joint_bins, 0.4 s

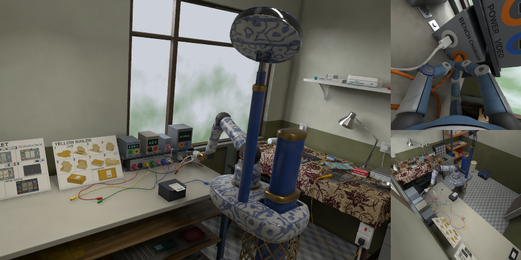R joints 15 66 -2 92 -21 -45 70, 745 -130 40, 91 0 -42, 21 -87 45, 2, tips 0 -10 147, 6 3 144, -9 4 147. Torso joints 527. Base. Camera -876 1141 818, 75 -61 -26, -61 -79 9

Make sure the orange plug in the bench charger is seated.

128 128 128 127 129 130 128 4 128 132 125 124 126 125 133 125 124 128 128 128 128
